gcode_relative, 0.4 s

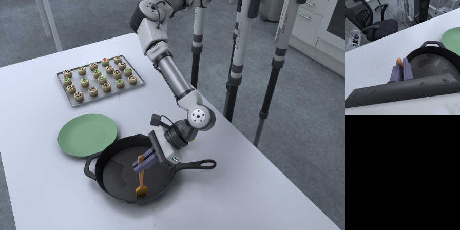R 747 485 915, 81 -15 -57, -18 -98 -1, 6. Base. Camera 923 977 1590, -37 -63 -68, -87 50 0

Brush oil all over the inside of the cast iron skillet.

G91 G1 X-5.7 Y-32.1 Z0.7 A0.0 B0.0 C0.0 S0.0
